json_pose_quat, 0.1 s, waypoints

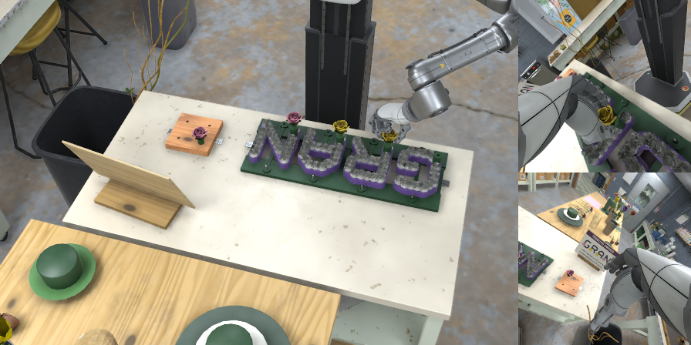R 381 -302 468, 0 0 -100, 100 0 0, 104, tips 9 -10 133, 25 112 135, 7 113 135, -11 113 131. L 454 329 111, 1 0 -100, 24 97 0, 35, tips 14 -24 134, 26 -75 135, 7 -76 134, -11 -46 60. Base. Camera 1745 552 1460, -58 -29 -76, -39 92 -5
{"right": {"position": [0.381, -0.302, 0.468], "rotation": [0.001, -0.707, -0.707, -0.001], "gripper": 0.104, "thumb": [0.009, -0.010, 0.133], "index": [0.025, 0.112, 0.135], "middle": [0.007, 0.113, 0.135], "ring": [-0.011, 0.113, 0.131]}, "left": {"position": [0.454, 0.329, 0.111], "rotation": [0.004, 0.122, 0.993, 0.000], "gripper": 0.035, "thumb": [0.014, -0.024, 0.134], "index": [0.026, -0.075, 0.135], "middle": [0.007, -0.076, 0.134], "ring": [-0.011, -0.046, 0.060]}, "base": [0.000, 0.000, 0.000]}

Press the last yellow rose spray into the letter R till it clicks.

{"right": {"position": [0.383, -0.301, 0.468], "rotation": [0.001, -0.707, -0.707, 0.000]}, "left": {"position": [0.454, 0.329, 0.095], "rotation": [-0.001, 0.118, 0.993, -0.001], "gripper": 0.021, "thumb": [0.018, -0.064, 0.119], "index": [0.023, -0.056, 0.130], "middle": [0.007, -0.057, 0.128], "ring": [-0.011, -0.045, 0.061]}, "base": [0.001, 0.000, -0.001]}
